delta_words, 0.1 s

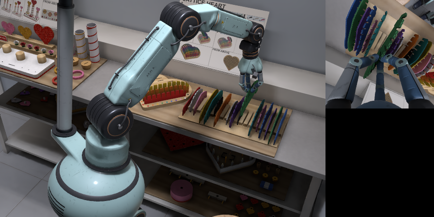R 354 952 1356, 11 99 -6, -88 12 46, 1, tips 0 -10 146, 6 5 145, -7 5 145. Base. Camera 1906, 0 61 79, 100 0 0

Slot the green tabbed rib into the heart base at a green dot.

R left 40 up 13 away 22 cw 5 tipleft 1 close 1t500510495i489492492m510493493 B500500500
